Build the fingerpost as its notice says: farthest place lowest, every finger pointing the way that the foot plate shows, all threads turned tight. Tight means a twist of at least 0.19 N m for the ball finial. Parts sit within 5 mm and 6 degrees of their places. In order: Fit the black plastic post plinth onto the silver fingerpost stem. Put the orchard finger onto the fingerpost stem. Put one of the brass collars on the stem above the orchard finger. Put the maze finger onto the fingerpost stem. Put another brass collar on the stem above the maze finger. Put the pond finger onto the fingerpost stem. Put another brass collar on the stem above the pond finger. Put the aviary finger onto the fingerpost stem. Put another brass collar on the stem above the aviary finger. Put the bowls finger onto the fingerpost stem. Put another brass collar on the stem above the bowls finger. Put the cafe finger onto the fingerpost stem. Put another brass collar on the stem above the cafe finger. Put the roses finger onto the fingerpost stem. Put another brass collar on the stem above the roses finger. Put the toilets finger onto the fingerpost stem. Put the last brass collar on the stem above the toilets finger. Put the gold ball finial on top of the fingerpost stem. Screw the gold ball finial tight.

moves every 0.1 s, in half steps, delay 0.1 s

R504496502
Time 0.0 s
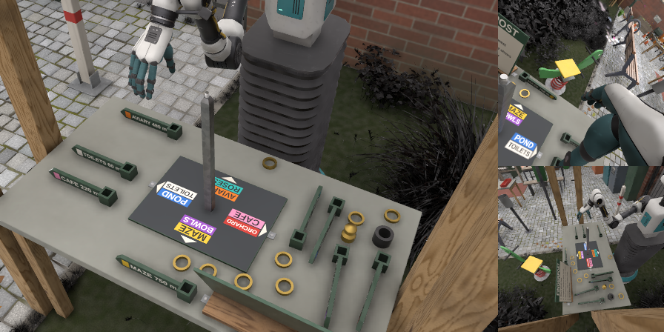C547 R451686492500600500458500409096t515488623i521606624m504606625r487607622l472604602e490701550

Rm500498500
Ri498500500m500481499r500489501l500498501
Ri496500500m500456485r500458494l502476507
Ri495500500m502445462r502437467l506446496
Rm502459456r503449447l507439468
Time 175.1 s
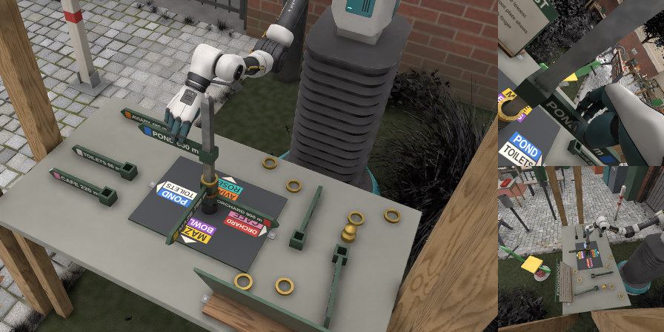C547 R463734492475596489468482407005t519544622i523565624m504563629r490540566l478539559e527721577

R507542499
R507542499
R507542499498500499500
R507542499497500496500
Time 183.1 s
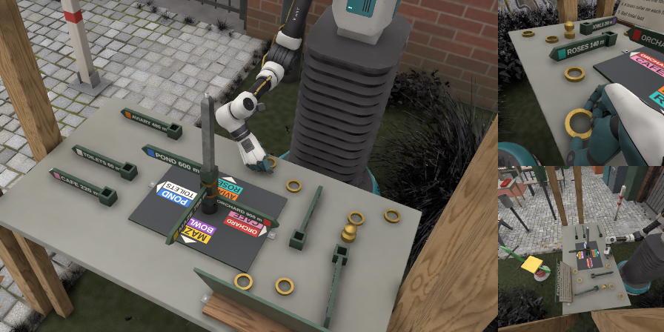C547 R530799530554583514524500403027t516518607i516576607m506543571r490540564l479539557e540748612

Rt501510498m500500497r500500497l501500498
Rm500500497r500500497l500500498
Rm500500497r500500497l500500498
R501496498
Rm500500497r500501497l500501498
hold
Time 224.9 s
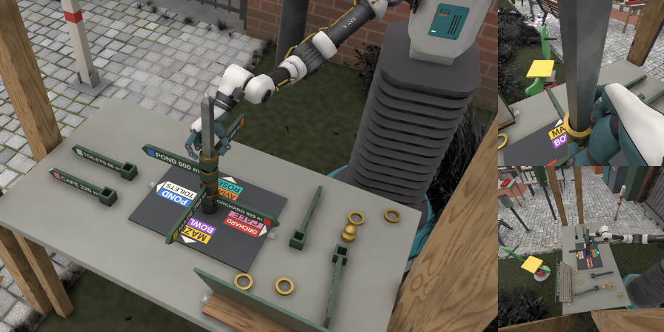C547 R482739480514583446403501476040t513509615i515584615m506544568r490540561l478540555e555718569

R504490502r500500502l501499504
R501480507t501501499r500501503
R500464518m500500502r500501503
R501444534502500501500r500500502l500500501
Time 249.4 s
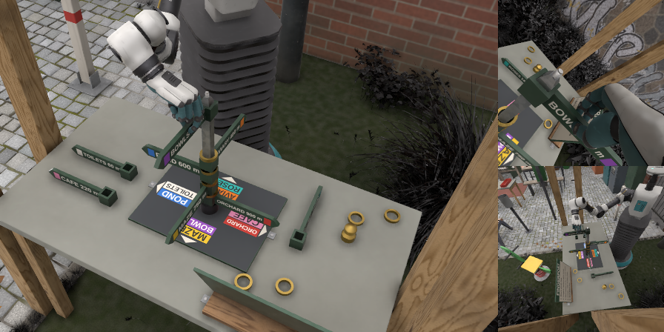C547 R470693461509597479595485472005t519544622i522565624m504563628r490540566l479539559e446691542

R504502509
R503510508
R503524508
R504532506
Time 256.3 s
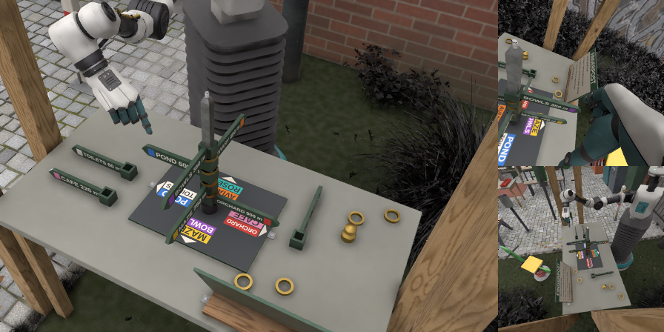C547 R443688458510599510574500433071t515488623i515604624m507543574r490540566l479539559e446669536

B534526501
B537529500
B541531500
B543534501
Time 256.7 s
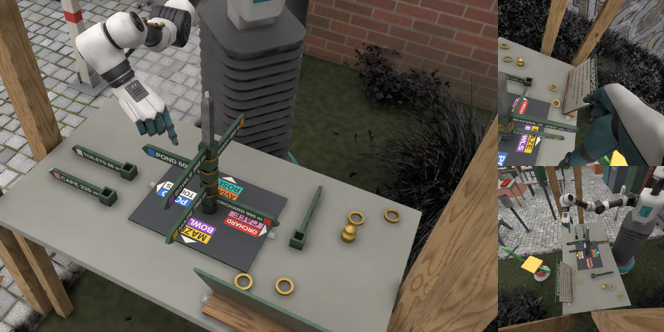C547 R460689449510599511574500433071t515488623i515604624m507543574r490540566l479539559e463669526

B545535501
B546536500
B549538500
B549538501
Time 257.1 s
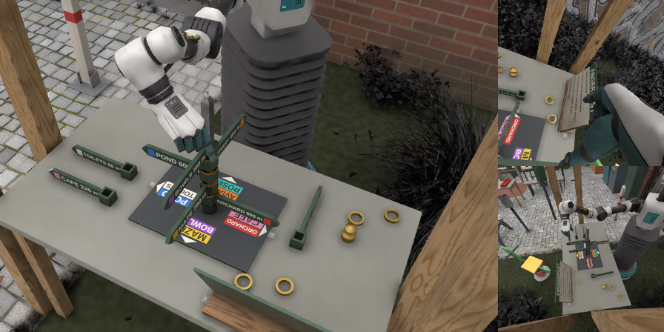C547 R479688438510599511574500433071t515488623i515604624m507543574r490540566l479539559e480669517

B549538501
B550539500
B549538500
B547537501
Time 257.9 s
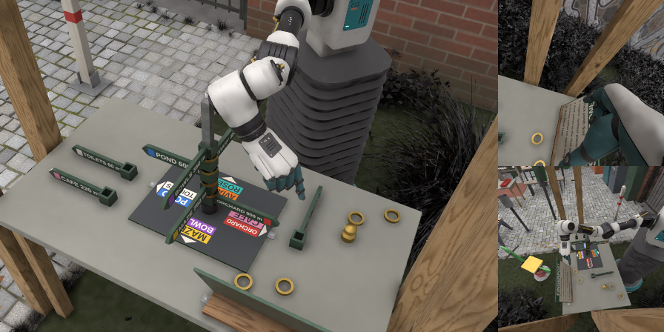C547 R528688412510599511574500433071t515488623i515604624m507543574r490540566l479539559e531669490

B536528501
B532525500
B527521500
B522518500
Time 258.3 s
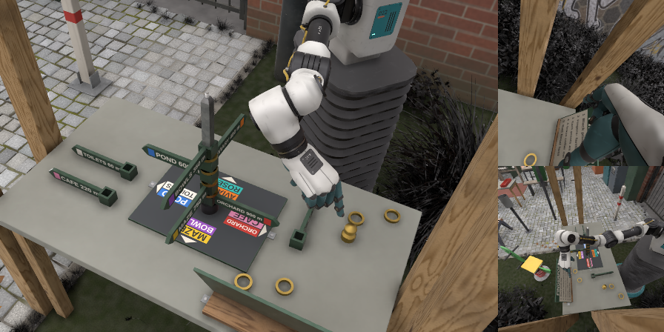C547 R546688403510599511575500433071t515488623i515604624m507543574r490540566l479539559e547669481

B518514500
B514510500
B509507500
hold
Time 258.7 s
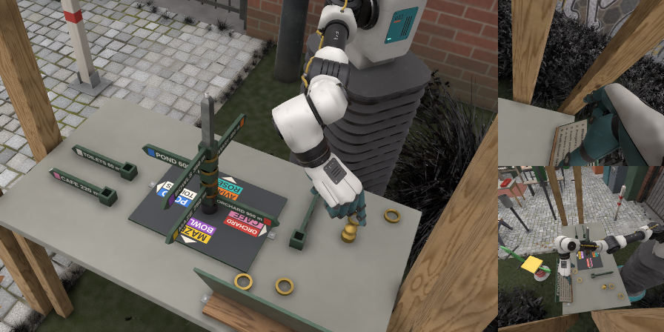C547 R553688399510599511575500433071t515488623i515604624m507543574r490540566l479539559e554669477

hold
hold
hold
hold
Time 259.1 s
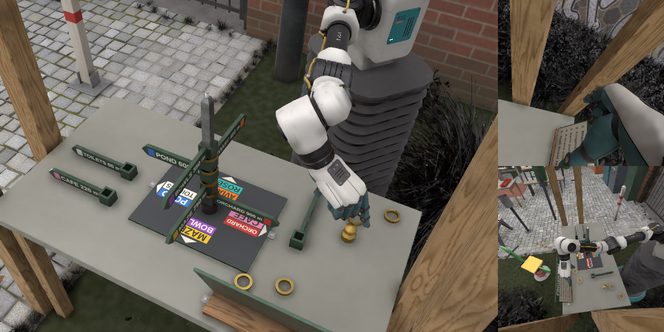C547 R553688399510599511575500433071t515488623i515604624m507543574r490540566l479539559e554669477

hold
hold
hold
hold
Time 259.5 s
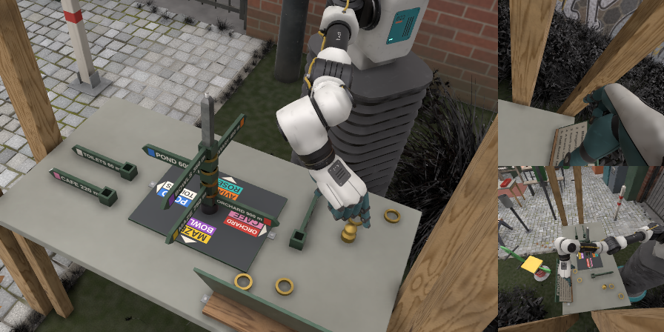C547 R554689399510599511575500433071t515488623i515604624m507543574r490540566l479539559e554669477

hold
hold
hold
hold
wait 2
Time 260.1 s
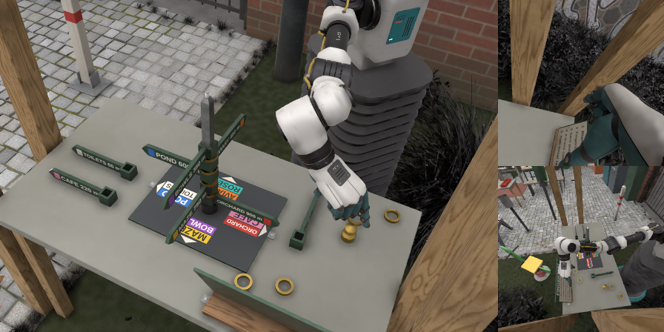C547 R554688399510599511575500433071t515488623i515604624m507543574r490540566l479539559e554669477

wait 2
R496516509501506498500t500514501i500491501
R487538512504512497500t500516501i500488501
R479566514505518494500t500514498i500489500
R474580516507524490500t500509493
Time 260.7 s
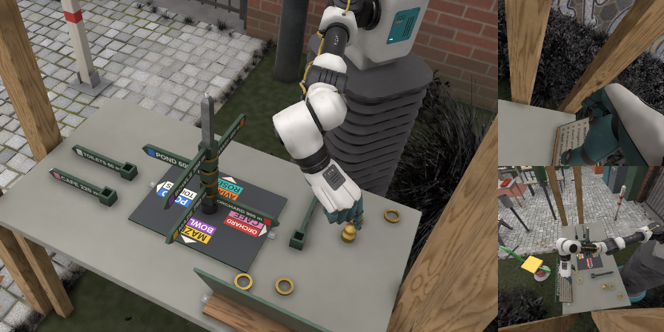C547 R552694399511599512571500430052t515501624i515593627m507543574r490540566l479539559e552675478

R470594521508528488500t500505493i500492489
R469600522508530488500t500503494i500495492
R469600522508532488500t500502495i500496492
R469602522508532488500t500504497i500500501
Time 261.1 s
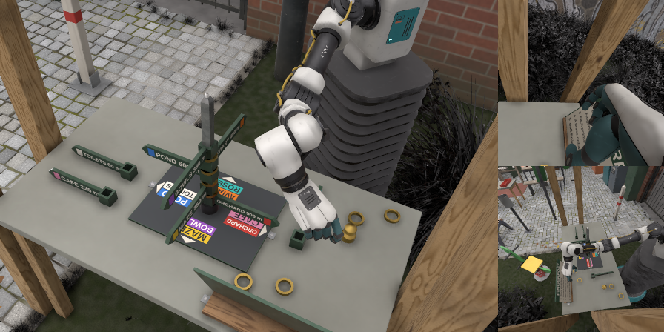C547 R546716403523596514553500415040t515509616i515584617m507543574r490540566l479539559e535698489

R469602522506532487500t498501498i500499498
R468604524507532486500
R468602524505532485500t500499500
R467604521504532487500
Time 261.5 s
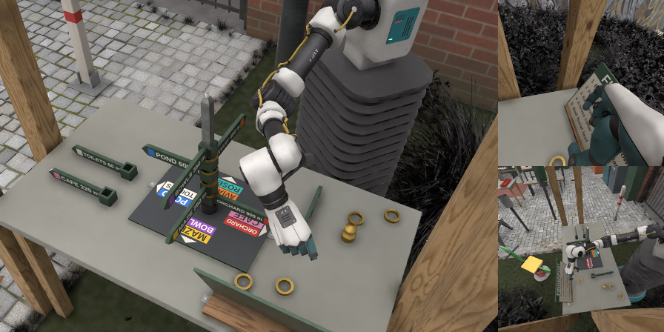C547 R539738407535593512533500406038t514510614i515583615m507543574r490540566l479539559e522706503

R467604521503532486500
R469604522503532486500
R468602524503532486500
R468602524501530485500
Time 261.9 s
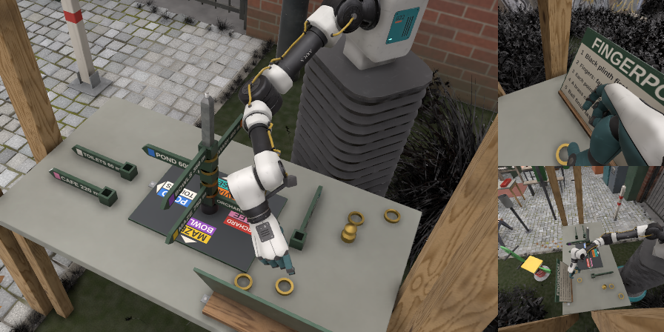C547 R533759411546589505511500401038t515510614i515583615m507543574r490540566l479539559e516711513

R468598524500528487500
R473590522499526488500
R478572518500522491500
R483554516499516493500
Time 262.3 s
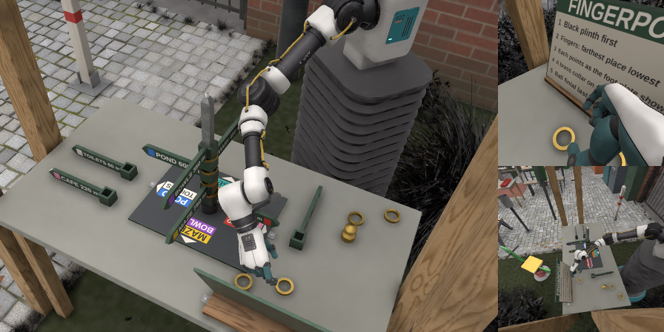C547 R527778414554584496493500400038t515510614i515583615m507543574r490540566l479539559e517717517

R492528512
R499508506
hold
R504496502500500500500
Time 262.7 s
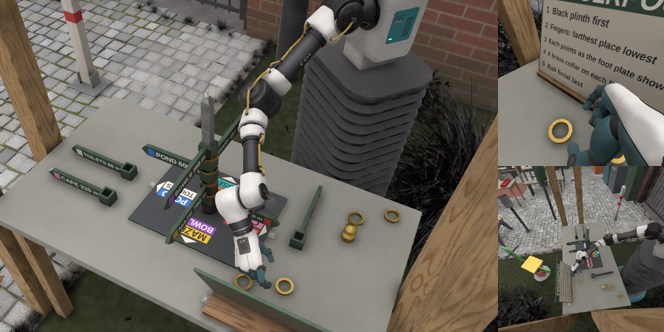C547 R526782415555583494490500401038t515510614i515583615m507543574r490540566l479539559e518718518

hold
R508502502
R518516500
R528532498
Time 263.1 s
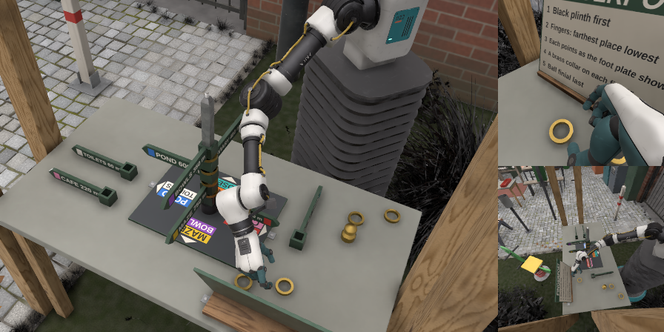C547 R527783415556583494489500401038t515510614i515583615m507543574r490540566l479539559e518718518

R535542497
R535544497
R532542498
R527534500
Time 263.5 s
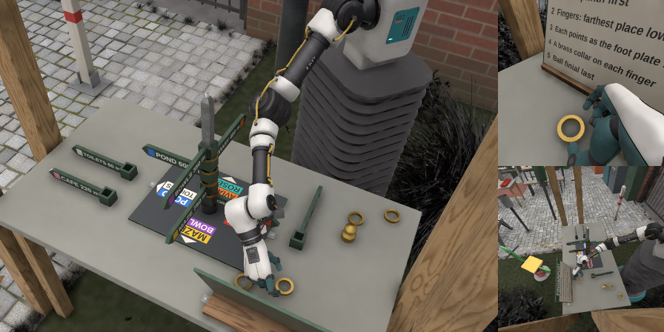C547 R534793414556583494490500401038t515510614i515583615m507543574r490540566l479539559e527724514

R521526502
R515516501
R508504502
hold
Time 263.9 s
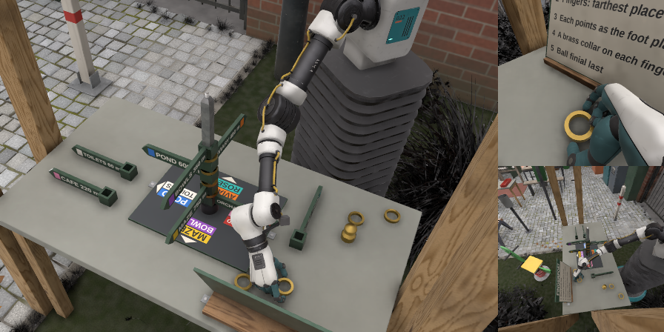C547 R537798414556583494490500401038t515510614i515583615m507543574r490540566l479539559e531726512

hold
hold
R503504504t500505493i500495492
R503508504
R503506504t500505494i501496494
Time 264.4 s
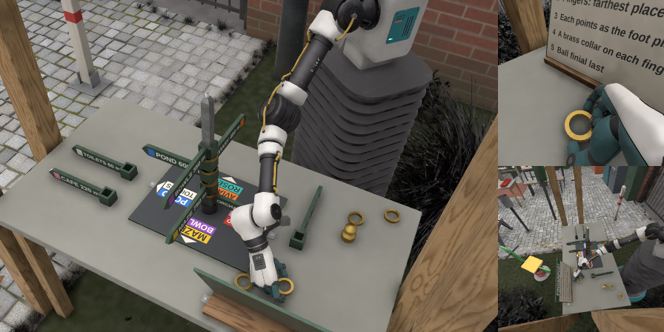C547 R537799414556583494490500401032t516514609i516578609m507543574r490540566l479539559e532726511

Rt500504498i501496499
Rt500501499i501495500
Ri500499500
Rt500504499i500497499r500500499l500500499
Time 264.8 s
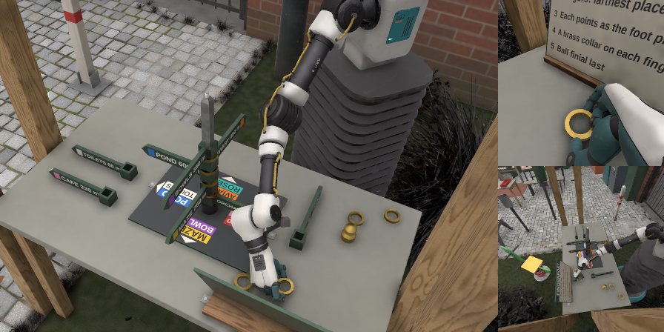C547 R537799414555583494490500401029t516516607i516576608m507543573r490540566l479539559e533726511

Rt501508499i501494498m500500497r500500497l501500497
Rt500511498i501491497
Rm500500497r500500497l501501497
Rt500511497i501490497m500500497r500500497l501500497
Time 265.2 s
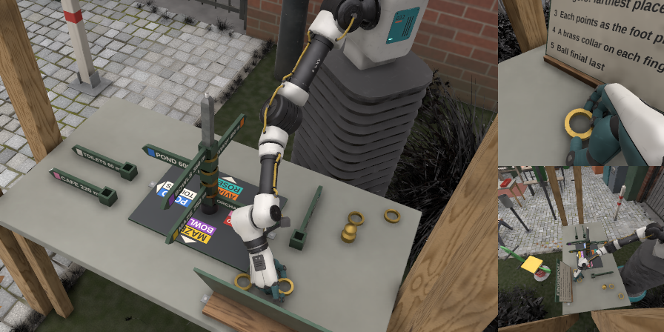C547 R537799414555583494490500401027t516517607i516576607m507543571r490540563l479539557e533726511

R503480504m500500497l500500498
R503456504m500500497r500500497l500500498
R513430496500496500500m500500497l500500498
R533416487501490498500m500500497r500501497l500501498
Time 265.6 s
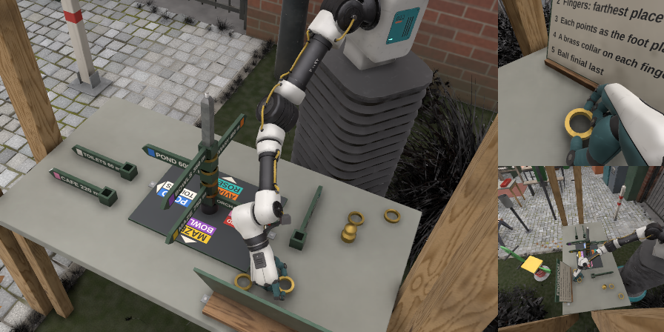C547 R537793413555583495490500400027t516518607i516576607m507544567r491540559l479539554e528725515

R555416474501482498500
R574426463503474499500m500501498l500501499
R585434455503470499500m500501498r499501499l500501499
R589438455504470497500
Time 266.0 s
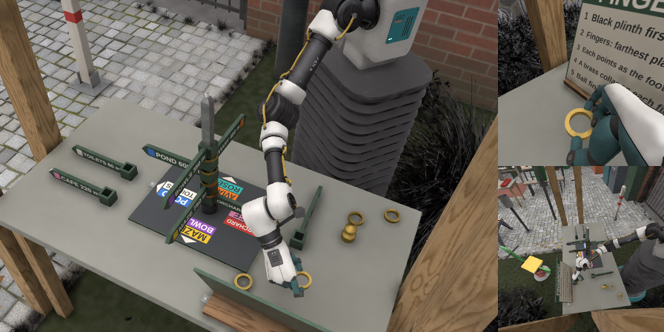C547 R551778407556582505506502400027t516518607i516576607m507544564r490541557l479541552e534723507

R590436458504470497500
R589432461503472499500r500501499l500501499
R583424468503474499500
R576416478503480499500
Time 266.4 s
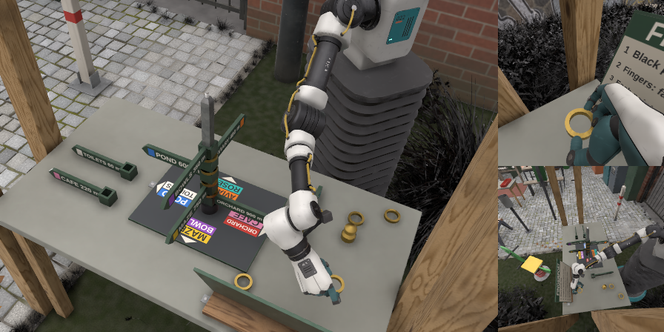C547 R568766398555581518526504403027t516518607i516576607m507544563r490542556l478542551e549713491

R564406487503486499500
R552398499
R538390508
R526386515500504500500
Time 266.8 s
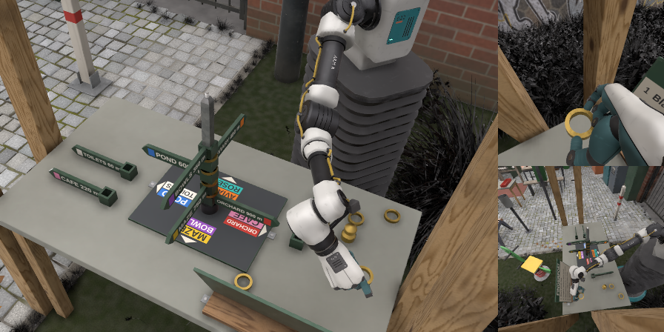C547 R579746397554581523532505405027t516518607i516576607m507544563r490542556l478542551e553711489

R519382516500506500500
R515384514501506503500
R513386509501504503500
R514386503501504503500
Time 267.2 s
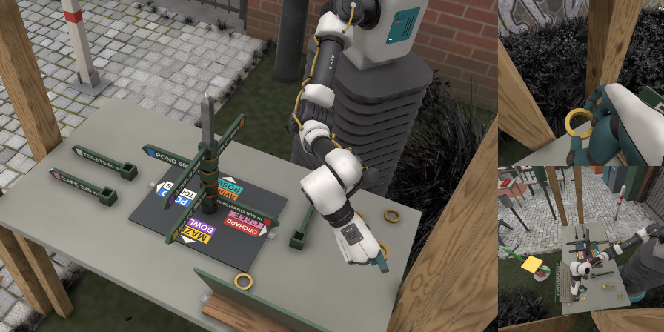C547 R582724399554582521528506404027t516518607i516577607m507544563r490542556l478542551e551709488

R513382500501508503500
R514382498499510502500
R513382496497514501500
R510384494497518501500
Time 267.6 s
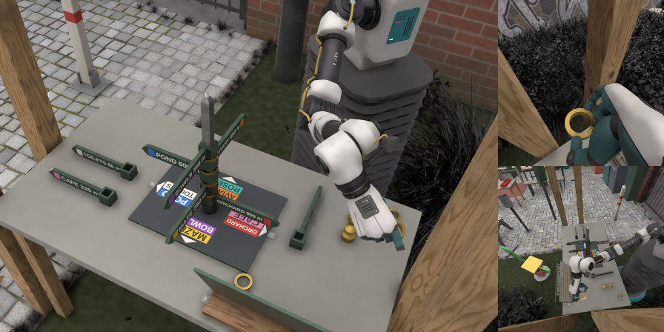C547 R585701397554583516521506402027t516518607i516577607m507544563r490542556l478542551e555700483

R511384492497522501500
R510386489496524500500
R510388489494524499500
R509398491494524499500
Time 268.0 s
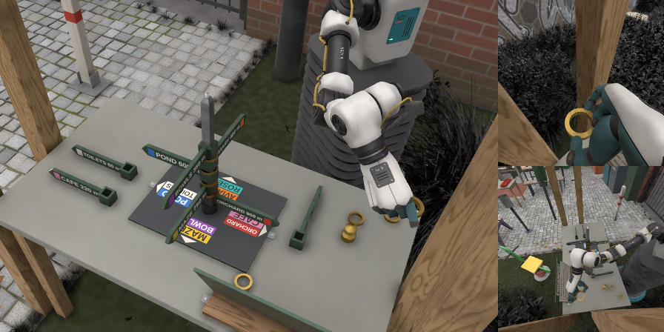C547 R586678394556583505505503400027t516518607i516577607m507544563r490542556l478542551e563689478

R508414493496522500500
R505434494496518500500
R504458497497512501500
R502478501
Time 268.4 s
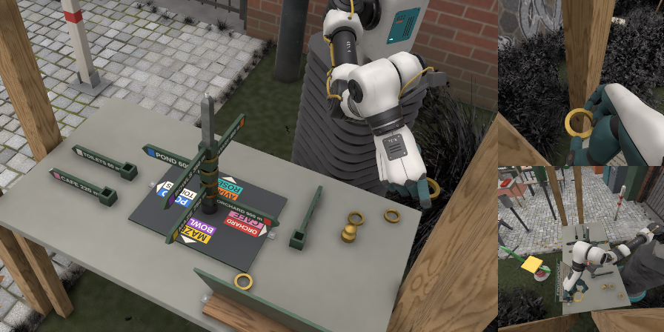C547 R587665392556583496492500400027t516518607i516577607m507544563r490542556l478542551e569681476

R501492503
hold
hold
hold
hold
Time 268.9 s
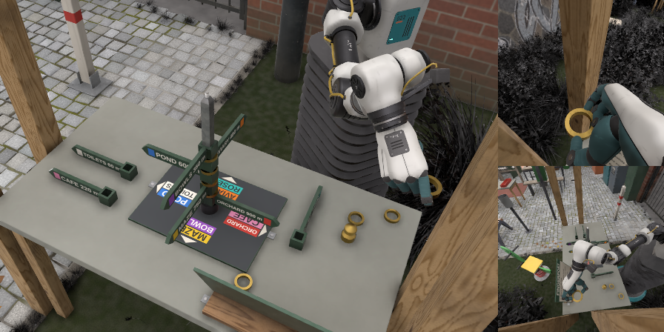C547 R587664392556583496491500400027t516518607i516576607m507544563r490542556l478542551e569680476

B499499500
B496498500
B491496500
B487493500
B482490500
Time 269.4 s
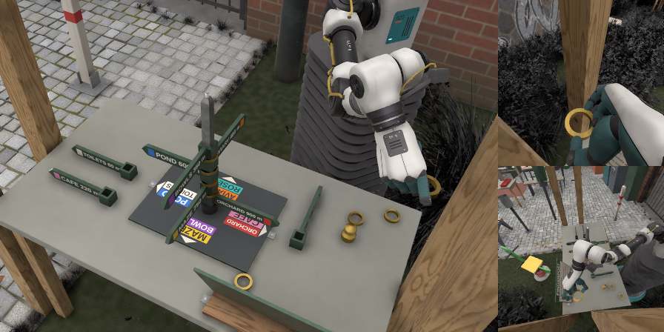C547 R586665393556583496491501400027t516518607i516576607m507544563r490542556l478542551e566681478

B477488500
B473486501
B470484501
B466482500
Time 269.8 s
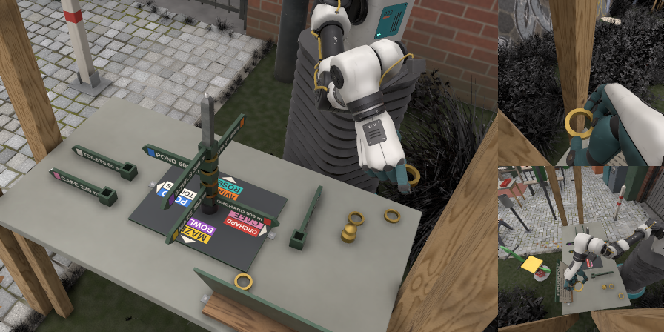C547 R576664401556583496492500400027t516518607i516576607m507544563r490542556l478542551e556681486

B462480500
B460479501
B457477501
B454476500
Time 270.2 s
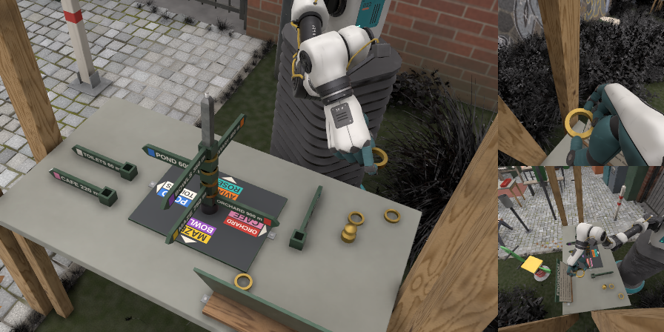C547 R562664412556583496492500400027t516518607i516577607m507544563r490542556l478542551e541681498

B452475500
B451474500
B450473501
B449473501
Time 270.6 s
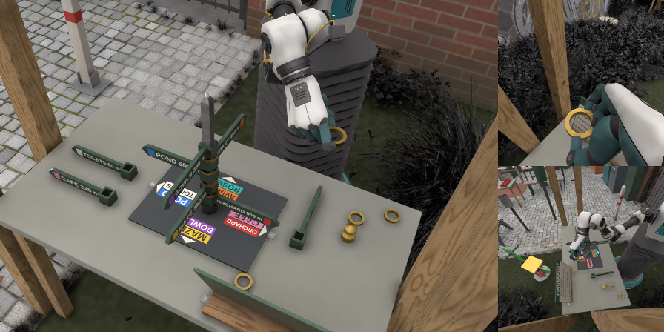C547 R544664426556583496492500400027t516518607i516576607m507544563r490542556l478542551e523681512

B448472501
B448472500
B450474500
B450474500
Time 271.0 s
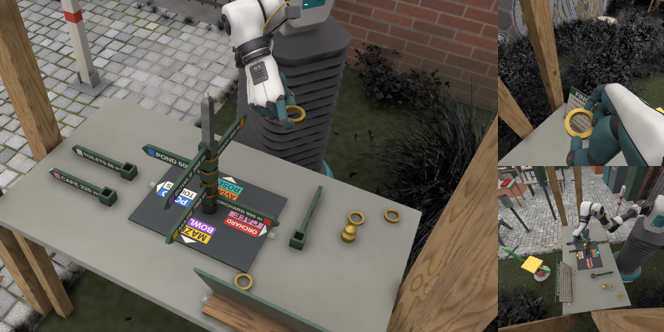C547 R524664442556583496492500400027t516518607i516577607m507544563r490542556l478542551e503680528

B452475501
B454475501
B455476501
B458478500
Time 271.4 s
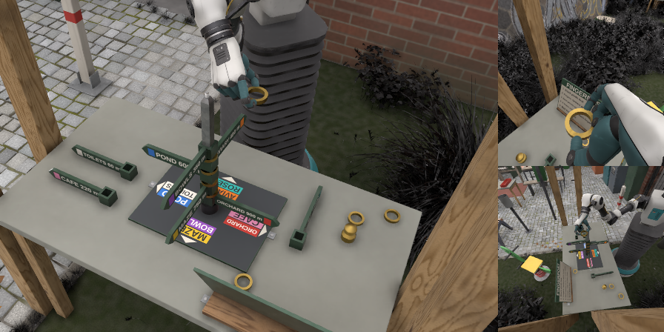C547 R506664456556583496492500400027t516518607i516577607m507544563r490542556l478542551e486680542

B461479500
B465481500
B467483501
B471485501
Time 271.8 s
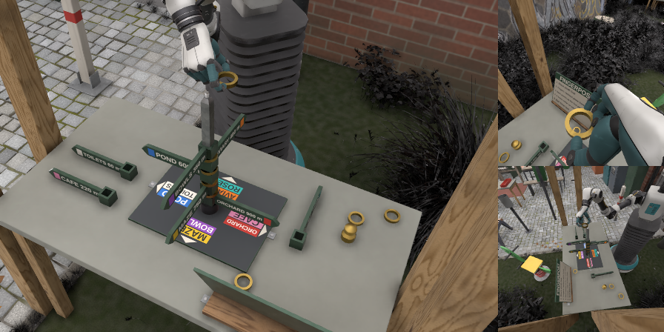C547 R491664467556583496492500400027t516518607i516577607m507544563r490542556l478542551e472680553

B475487500
B480489500
B484491500
B489494500
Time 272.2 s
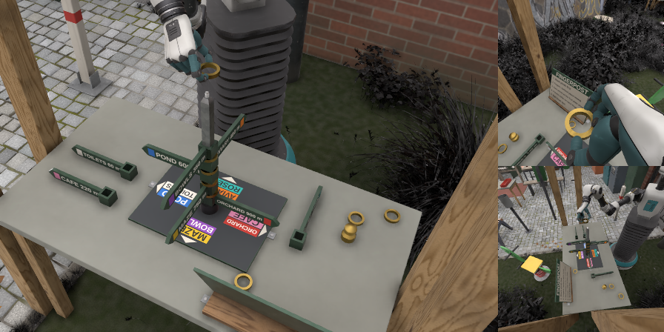C547 R482664475556583496492500400027t516518607i516576607m507544563r490542556l478542551e463680559

B493496500
hold
hold
R503498504
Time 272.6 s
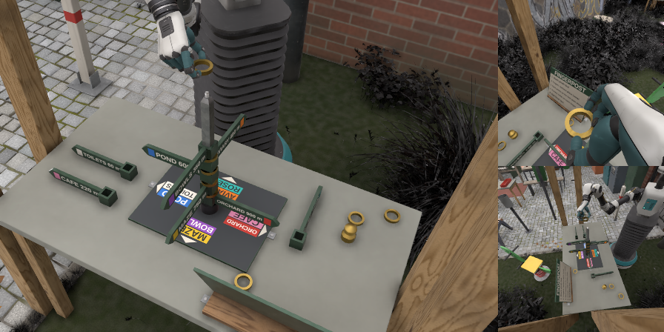C547 R480664476556583496492500400027t516518607i516576607m507544563r490542556l478542551e462680560

R504510509500502500500
R505526516500504500500
R509540522498504499500
R513546524498504499500
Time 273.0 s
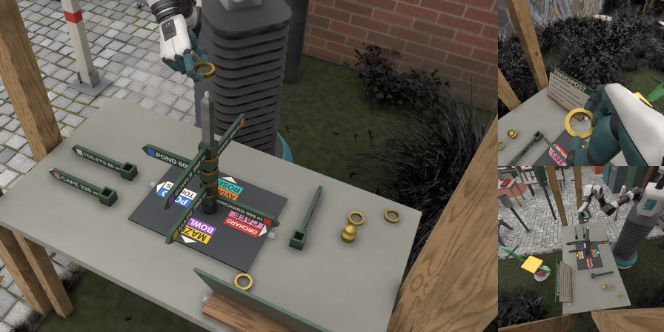C547 R481667477556583495491501400027t516518607i516576607m507544563r490542556l478542551e461684561

R511546519
R507538513
R504522506
R502506505
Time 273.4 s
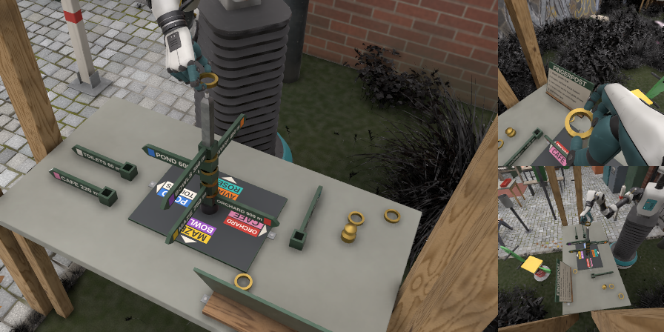C547 R483678480556583494489500401027t516518607i516576607m507544563r490542556l478542551e458697564

hold
hold
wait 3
R499494502
hold
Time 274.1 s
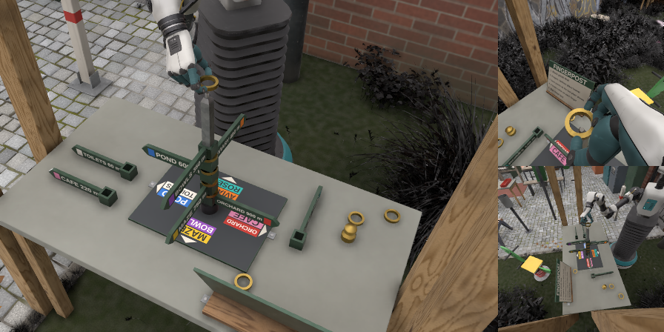C547 R483678480556583494489500401027t516518607i516576607m507544563r490542556l478542551e458697564

hold
R503496504
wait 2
R501512503t499510497i502489497m500501500r500501500
R498530504502500501500
R498540504
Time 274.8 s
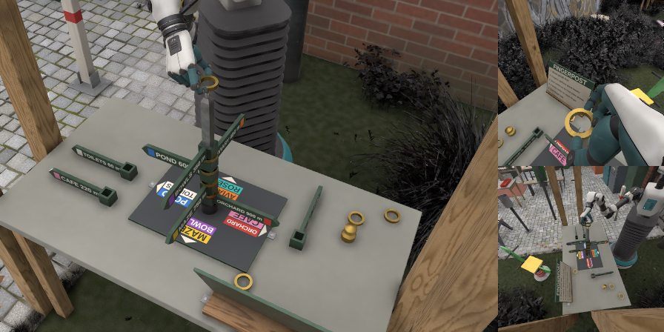C547 R483680480556583494489500401028t516518607i516577607m507545563r490543556l478542551e457699565

R498540504
R501542503
R503540504
R503540504
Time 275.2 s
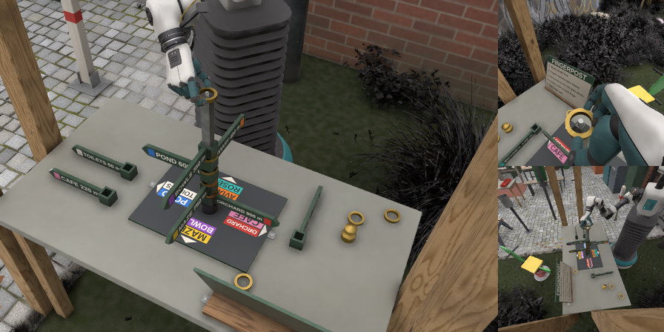C547 R482689480556583495489501401028t515518607i516577608m507545563r490543556l478542551e454704567

R500544504
R500554504
R501566503
R501582503
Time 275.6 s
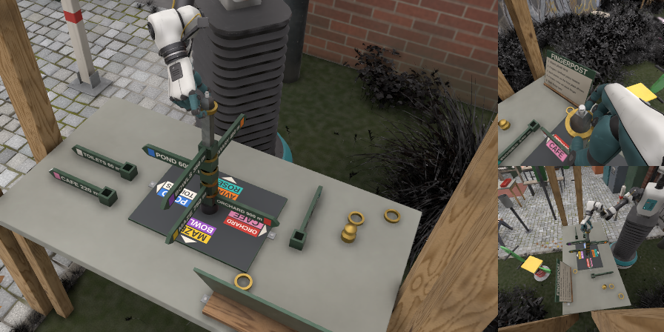C547 R482698480556583495489501401028t515518607i517577608m507545563r490543556l478542551e452709570

R501592503
R500590504
R501578503
R501560503
